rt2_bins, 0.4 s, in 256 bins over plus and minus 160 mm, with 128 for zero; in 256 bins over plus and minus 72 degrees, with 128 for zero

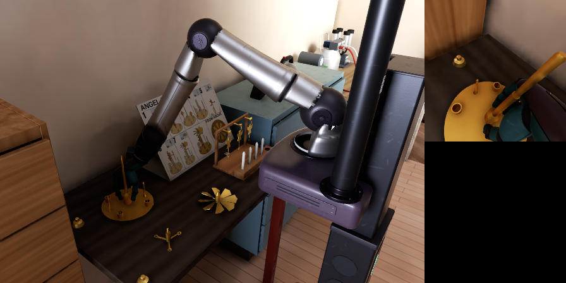R 566 262 32, -26 23 -94, 92 34 -17, 19, tips 15 23 124, 15 71 126, 6 43 72, -10 41 63, -22 40 56. Base. Camera -196 796 740, 53 -69 -49, -79 -62 2

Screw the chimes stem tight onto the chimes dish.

0 128 129 128 128 128 186 205 128 128 128 128 128 128 128 128 128 128 128 129 128 128 129 128 128 128
